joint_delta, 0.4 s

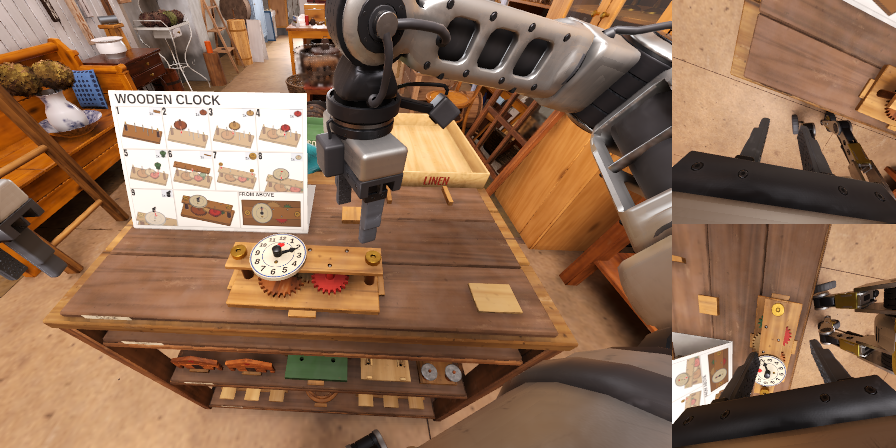R joints 98 47 -78 123 -76 101 -9, 342 -154 230, 0 0 -100, -100 4 0, 70. L joints 94 54 -85 101 -86 98 -151, 449 257 190, 0 0 -100, -30 -95 0, 40. Torso joints 430. Base. Head -23 45. Camera 115 -31 465, 65 -27 -71, -39 -92 0

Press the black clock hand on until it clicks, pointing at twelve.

R538463411456512503785500 L500500500500500499500500 B500500500 E501500
